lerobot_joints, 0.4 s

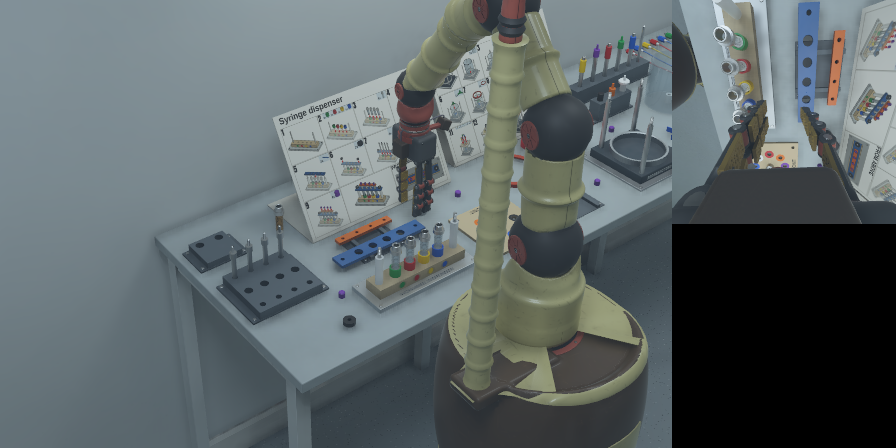R joints 8 3 36 103 -1 39 -101, 497 -69 146, -1 -1 -100, 100 5 -1, 49. Torso joints 271. Base. Camera -969 1108 1460, 67 -45 -59, -56 -83 -1
{"j1.pos": 8.3, "j2.pos": 2.7, "j3.pos": 35.9, "j4.pos": 103.3, "j5.pos": -0.6, "j6.pos": 38.5, "j7.pos": -100.6, "grip.pos": 37, "t1.pos": 271.4, "forward.pos": 0.0, "left.pos": 0.0, "turn_left.pos": 0.0}

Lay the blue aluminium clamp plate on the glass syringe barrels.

{"j1.pos": 3.5, "j2.pos": 12.5, "j3.pos": 38.0, "j4.pos": 96.2, "j5.pos": 0.0, "j6.pos": 33.3, "j7.pos": -96.4, "grip.pos": 37, "t1.pos": 271.4, "forward.pos": 0.0, "left.pos": 0.1, "turn_left.pos": 0.0}
